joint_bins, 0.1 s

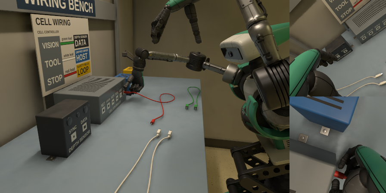R joints 128 24 -94 62 -83 86 -33, 729 -90 43, 36 63 -69, -10 -71 -70, 14, tips 17 27 107, 17 67 108, 7 44 69, -10 41 60, -22 40 55. L joints 164 58 -78 87 98 -115 32, 452 308 340, 0 0 -100, -100 0 0, 96, tips 15 12 123, 21 -106 124, 4 -106 125, -13 -107 122, -28 -104 102. Torso joints 76. Base. Camera 408 945 370, 20 -93 -30, -98 -21 0

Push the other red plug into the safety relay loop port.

128 128 128 128 128 128 128 33 128 128 128 128 128 128 128 128 128 128 128 128 128 128 129 128 128 128 128 128 128 128 255 128 128 128 128 128 128 128 128 128 128 128 128 128 128 128 128 128 128 128
